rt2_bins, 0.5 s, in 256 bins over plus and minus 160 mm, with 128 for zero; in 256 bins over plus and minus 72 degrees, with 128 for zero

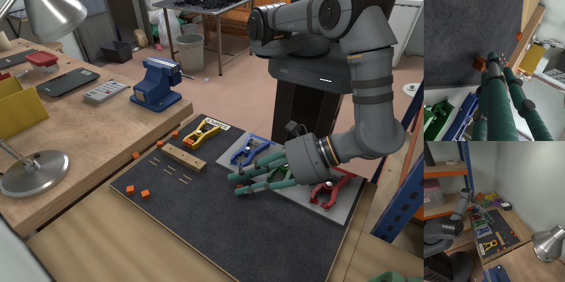R 556 50 51, 41 -75 -52, 89 20 41, 30. Base. Camera 902 260 529, -59 -48 -65, -59 81 -7

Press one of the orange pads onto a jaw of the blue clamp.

0 126 132 141 162 172 169 190 128 128 128
